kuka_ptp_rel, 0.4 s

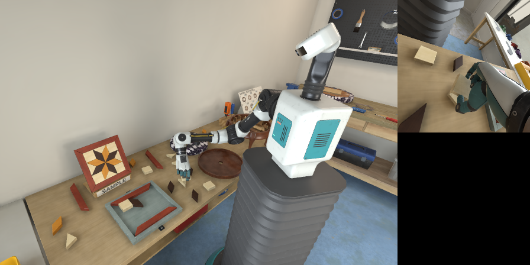R joints 5 34 85 71 -94 -93, 345 -347 59, 0 0 -100, -4 100 0, 31, tips 15 15 110, 16 77 108, 6 45 63, -10 42 56, -22 42 51. Torso joints 448. Base. Camera 561 581 884, -25 -84 -48, -97 25 7

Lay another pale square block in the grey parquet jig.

PTP_REL {A1 5.71, A2 -4.74, A3 -4.50, A4 -6.08, A5 7.46, A6 12.91}
GRIP(15.8)
